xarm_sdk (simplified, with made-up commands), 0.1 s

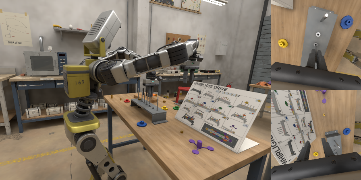R 499 -320 288, 0 0 -100, -99 14 0, 36. L 416 -77 153, 0 0 -100, -99 16 0, 7. Base. Camera -225 -824 407, 55 81 -22, 83 -56 2
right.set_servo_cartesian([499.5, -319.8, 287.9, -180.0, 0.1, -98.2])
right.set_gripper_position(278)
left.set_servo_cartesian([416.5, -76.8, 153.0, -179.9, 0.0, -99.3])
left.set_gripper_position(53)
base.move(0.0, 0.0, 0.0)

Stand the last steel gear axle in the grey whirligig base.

left.set_servo_cartesian([416.2, -78.2, 141.0, -179.8, 0.0, -99.4])
left.set_gripper_position(0)
